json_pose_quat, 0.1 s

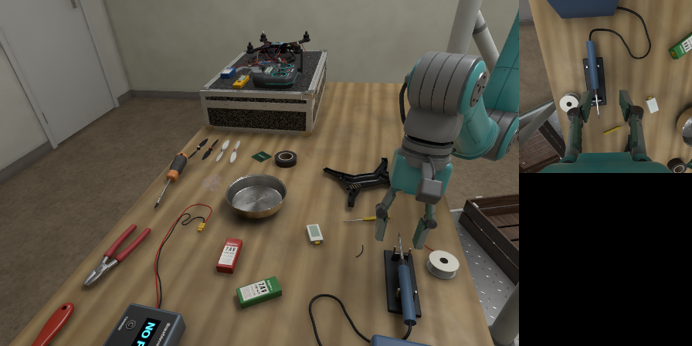R 746 349 106, 15 16 -97, 92 -38 8, 46. Camera 978 694 488, -4 -82 -56, -99 10 -7
{"arm": {"position": [0.746, 0.349, 0.106], "rotation": [0.025, -0.825, -0.554, -0.111], "gripper": 0.046}}

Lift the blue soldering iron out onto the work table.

{"arm": {"position": [0.737, 0.368, 0.093], "rotation": [0.031, -0.817, -0.568, -0.093]}}
